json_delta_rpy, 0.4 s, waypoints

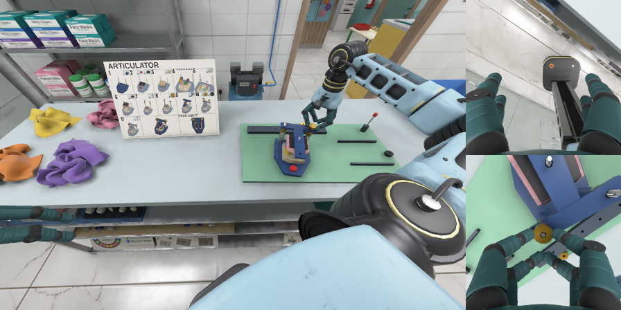R 352 -558 128, 0 0 -100, 97 25 0, 21, tips 18 -18 131, 19 18 131, -19 6 127, -19 -6 127. L 350 216 214, 0 0 -100, 0 -100 0, 112, tips 19 66 131, 19 -66 131, -19 -66 131, -19 66 131. Base. Head -33 50. Camera 117 -43 512, 54 -35 -76, -55 -84 0

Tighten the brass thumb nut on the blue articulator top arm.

{"right": {"position": {"x": -0.5, "y": -0.5, "z": 0.3}, "rotation": {"roll": 0.1, "pitch": 0.0, "yaw": -2.6}, "grip": 0.25, "thumb": {"thumb_x": 0.0, "thumb_y": -4.8, "thumb_z": 0.1}, "index": {"index_x": 0.0, "index_y": 4.6, "index_z": 0.1}, "middle": {"middle_x": 0.0, "middle_y": 4.7, "middle_z": 0.5}, "ring": {"ring_x": 0.0, "ring_y": -4.4, "ring_z": 0.5}}, "left": {"position": {"x": 0.1, "y": -0.2, "z": 0.0}}}
